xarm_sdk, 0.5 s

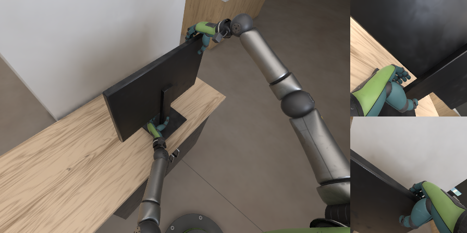R 814 -242 1234, 28 10 -95, 91 29 30, 59, tips 15 10 124, 21 83 126, 4 84 125, -12 85 122, -28 86 109. L 736 -54 905, 56 -83 -1, -83 -56 -1, 57, tips 15 -11 124, 21 -82 126, 4 -83 125, -12 -84 122, -27 -86 109. Camera 289 216 1689, 43 -35 -83, -50 -86 11
right.set_servo_cartesian([814.2, -242.3, 1234.4, 162.6, -0.3, 107.8])
right.set_gripper_position(520)
right.move_thumb(14.6, 10.0, 124.2)
right.move_index(21.0, 83.4, 125.7)
right.move_middle(4.0, 84.2, 125.4)
right.move_ring(-12.4, 84.9, 121.7)
right.move_little(-27.5, 86.3, 109.1)
left.set_servo_cartesian([735.8, -54.2, 905.3, -141.3, -89.1, -94.8])
left.set_gripper_position(504)
left.move_thumb(14.5, -10.8, 124.3)
left.move_index(21.0, -82.2, 125.7)
left.move_middle(4.1, -83.2, 125.4)
left.move_ring(-12.5, -83.8, 121.6)
left.move_little(-27.1, -85.8, 108.8)

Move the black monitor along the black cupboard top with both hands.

right.set_servo_cartesian([814.3, -241.7, 1221.2, 162.6, -0.4, 107.8])
right.set_gripper_position(523)
right.move_thumb(14.7, 9.7, 124.2)
right.move_index(21.0, 83.6, 125.7)
right.move_middle(4.0, 84.4, 125.4)
right.move_ring(-12.5, 84.7, 121.7)
right.move_little(-27.0, 86.9, 108.7)
left.set_servo_cartesian([747.2, -70.4, 913.5, -152.9, -89.0, -82.9])
left.set_gripper_position(505)
left.move_thumb(14.7, -10.5, 124.3)
left.move_index(21.0, -82.4, 125.7)
left.move_middle(4.1, -83.4, 125.4)
left.move_ring(-12.5, -83.6, 121.6)
